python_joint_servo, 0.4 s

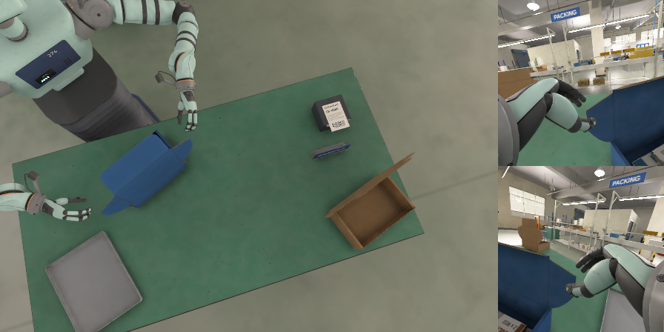R joints 36 63 -15 115 75 -47 66, 559 -201 246, 28 68 -68, 93 -2 36, 35, tips 13 16 105, 18 63 106, 3 63 105. L joints 35 63 -14 116 74 -48 67, 556 205 246, 28 -67 -68, -93 -3 -36, 34, tips 13 -16 104, 18 -63 105, 4 -62 105. Torso joints 225. Base. Camera 999 100 1259, -18 17 -97, 67 74 0
right.servo_j([0.625, 1.097, -0.253, 2.002, 1.313, -0.826, 1.149])
right.gripper.move(0.035)
right.move_thumb(0.013, 0.016, 0.105)
right.move_index(0.018, 0.063, 0.106)
right.move_middle(0.003, 0.063, 0.105)
left.servo_j([0.610, 1.105, -0.241, 2.017, 1.294, -0.832, 1.175])
left.gripper.move(0.034)
left.move_thumb(0.013, -0.016, 0.104)
left.move_index(0.018, -0.063, 0.105)
left.move_middle(0.004, -0.062, 0.105)
torso.move(0.225)
base.move(0.000, 0.000, 0.000)

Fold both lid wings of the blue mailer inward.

right.servo_j([0.764, 1.092, -0.334, 1.728, 1.744, -0.880, 0.924])
right.move_thumb(0.013, 0.015, 0.105)
left.servo_j([0.751, 1.109, -0.329, 1.742, 1.734, -0.878, 0.946])
